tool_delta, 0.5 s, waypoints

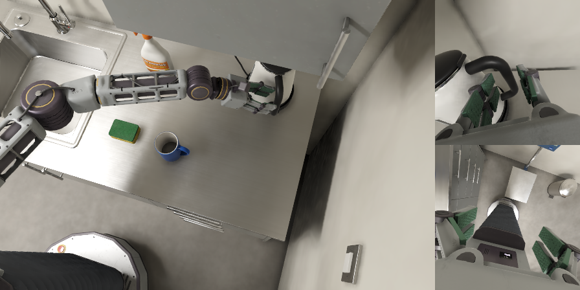R -429 641 -245, 0 100 0, -30 0 -96, 112. L 101 952 463, 86 51 1, 2 -2 -100, 47. Camera 2035, -5 95 32, 100 5 0

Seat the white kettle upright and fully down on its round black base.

R502499500500500500501 L503498540501500500497
